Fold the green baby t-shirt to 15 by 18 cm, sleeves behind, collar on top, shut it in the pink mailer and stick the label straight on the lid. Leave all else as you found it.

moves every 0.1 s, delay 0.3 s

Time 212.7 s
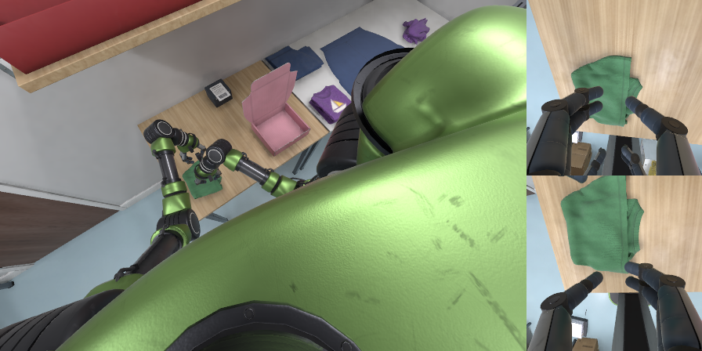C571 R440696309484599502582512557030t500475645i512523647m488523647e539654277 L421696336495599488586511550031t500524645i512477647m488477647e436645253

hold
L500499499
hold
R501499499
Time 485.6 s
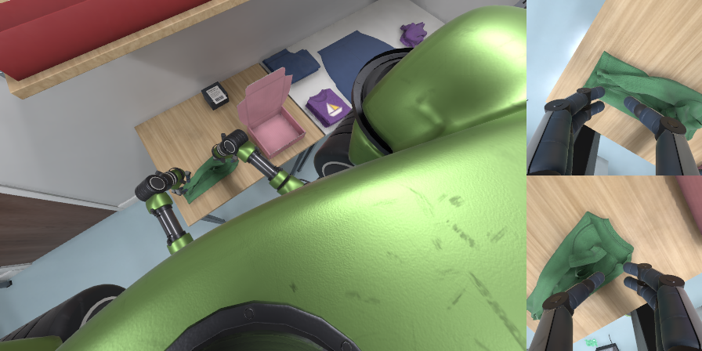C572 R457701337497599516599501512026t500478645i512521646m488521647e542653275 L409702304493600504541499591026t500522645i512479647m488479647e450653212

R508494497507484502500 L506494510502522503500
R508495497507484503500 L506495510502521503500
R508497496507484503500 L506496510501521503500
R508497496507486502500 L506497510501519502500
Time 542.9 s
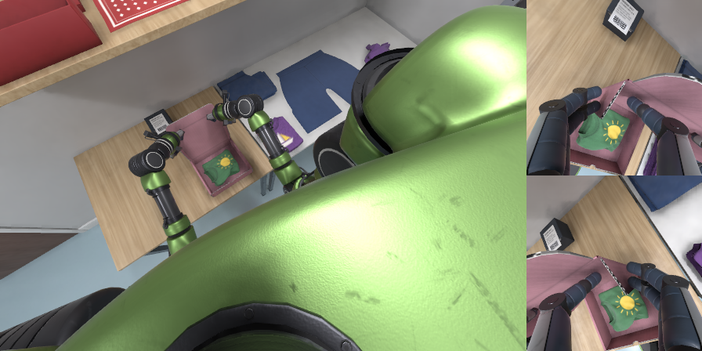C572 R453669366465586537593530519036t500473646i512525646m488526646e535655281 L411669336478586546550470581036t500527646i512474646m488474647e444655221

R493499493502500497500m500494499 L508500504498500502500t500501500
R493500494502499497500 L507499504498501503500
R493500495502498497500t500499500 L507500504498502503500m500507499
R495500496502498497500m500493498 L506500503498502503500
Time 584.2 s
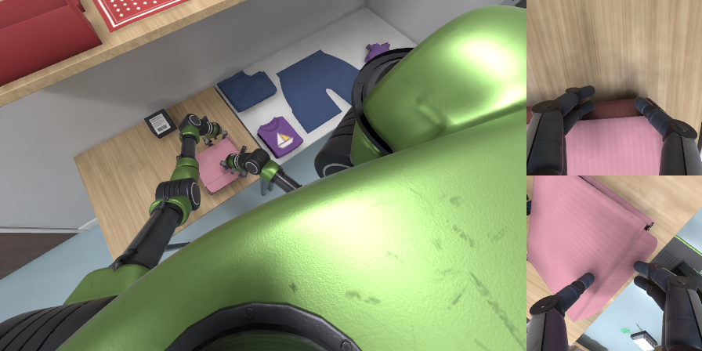C572 R466699316477597507592524470055t500463645i512535647m488535647e564650255 L438717367494599513591500541055t500537646i512465647m488465647e438633272

R499503501502500504500
R499503501501500504500
R498503501501500504500
R498503502501500504500
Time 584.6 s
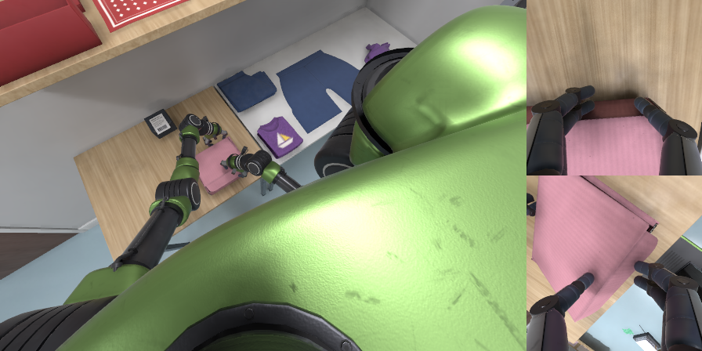C572 R466699317473596509591529470055t500463645i512536647m488535647e565650253 L438717367494599513591500541055t500537646i512465647m488465647e438633272

R498503502501500504500
R498502502501500504500
R498503501501500503500 Lt500499500
R498502501501500503500i500498500 Lt500499499
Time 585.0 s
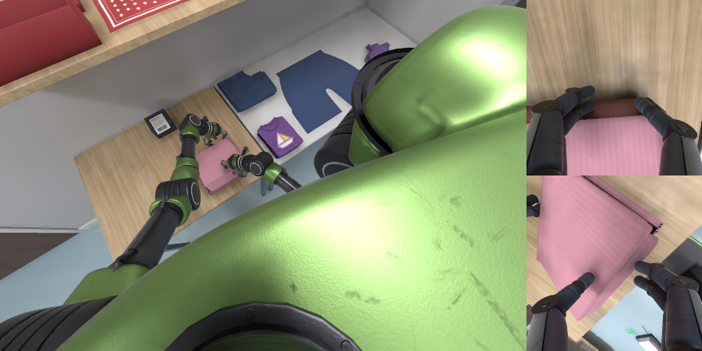C572 R465700318468594510590533470056t500463646i512537647m488535647e565649252 L438717367494599513591500541055t500537646i512465647m488465647e438633272

R498503501501500502500
R498503502501500502500i500497500
R497503502
R498502502501500502500i500496500
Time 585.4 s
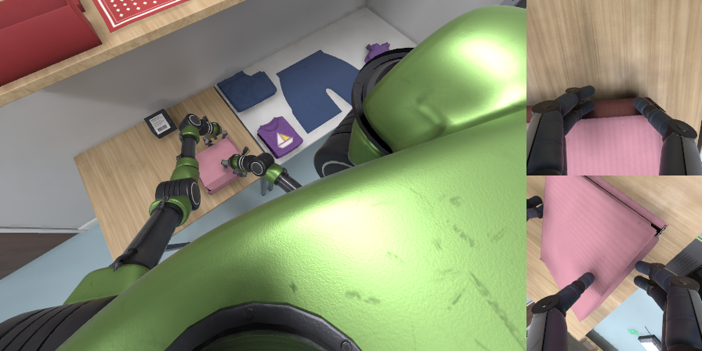C572 R464701319464593511588537471056t500463646i512537647m488535647e565649251 L438717367494599513591500542054t500536646i512465647m488465647e438633272

R498502501i500496499
R498502501
Lt500501500
Ri500496500
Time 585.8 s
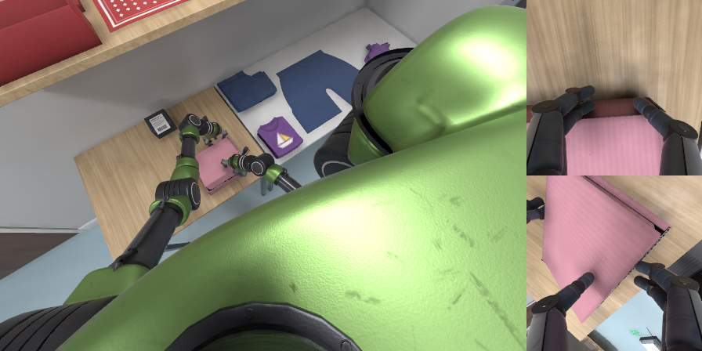C572 R464702320463592512587539471056t500463646i512537647m488535647e565649251 L437717367494599513591500542054t500536645i512465647m488465647e438633272

hold
hold
R499500499
R499501499501500501500
R500502499i500495501 Lt500501501
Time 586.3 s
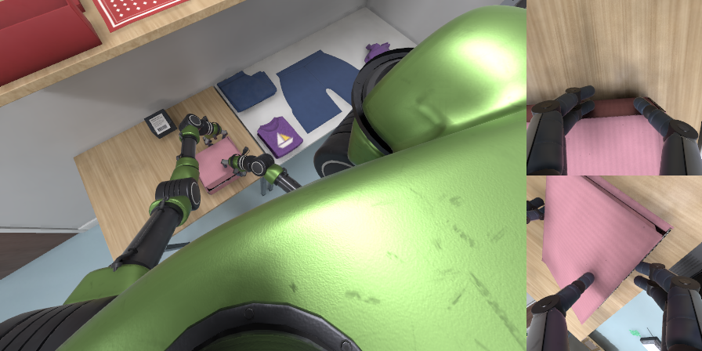C572 R464703320462592512587539471056t500463646i512536646m488535647e565650251 L437717367494599512591500542054t500536645i512465647m488465647e438633272

R500503499501499502500
R500503498
R500504498
R500504498501500502500
R500504498
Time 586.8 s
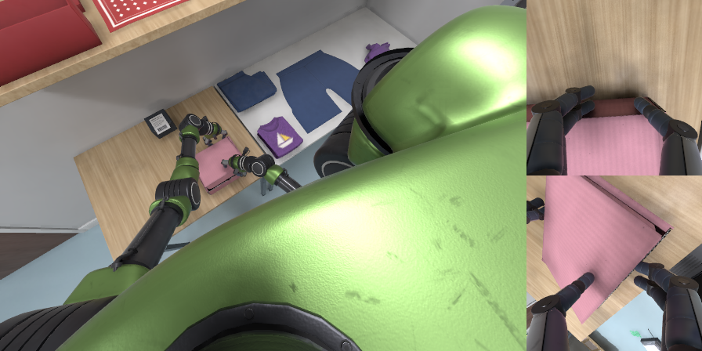C572 R464703320462592513587540471055t500463646i512536647m488535647e565649251 L437717367494599513591500542055t500537646i512465647m488465647e438633272

R500504498501500502500i500496500
R500504498i500497499
R500504498
R500503498500500502500t500501499 Lt500500499
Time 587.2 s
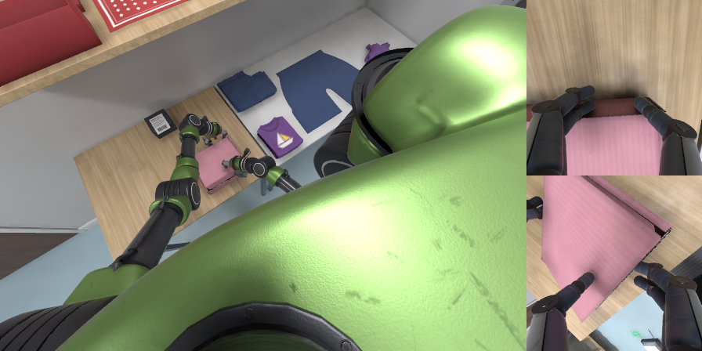C572 R464705320460591513586542471055t500463646i512535647m488535647e566649250 L437717367494599513591500542055t500537646i512465647m488465647e438633272

R500503498
R500503498501500502500
R500503498i500498500
R500502498
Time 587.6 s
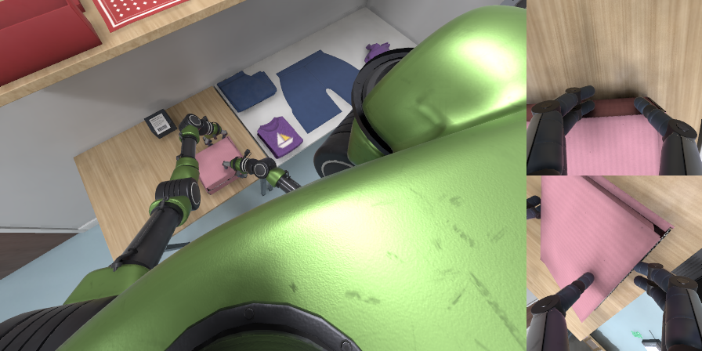C572 R464706319459590514586543471055t500463646i512535646m488535647e566649250 L437717367494599513591500542055t500537646i512465647m488465647e438633272

R500501498t500501500
Ri500499500
hold
hold
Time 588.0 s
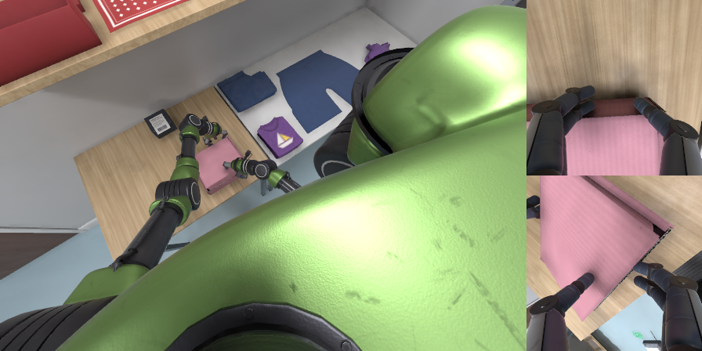C572 R464707319457589514585545472055t500463645i512534646m488535647e566648249 L438717367494599512591500542054t500536645i512465647m488465647e438633272

hold
R499500499500499499500i500499500 Lt500501501
R500499499499499497500
R500499499499499496500
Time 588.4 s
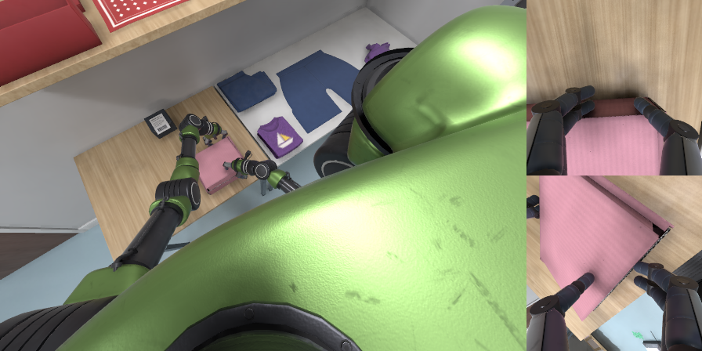C572 R464707319457589514585545472055t500463645i512535646m488535647e567648249 L438717367494599512591500542054t500537645i512465647m488465647e438633272

R500498499498499495500t500501501
R499499499498498494500
R500499499498498493500 Lt500499500
R500500499498498492500t500501500
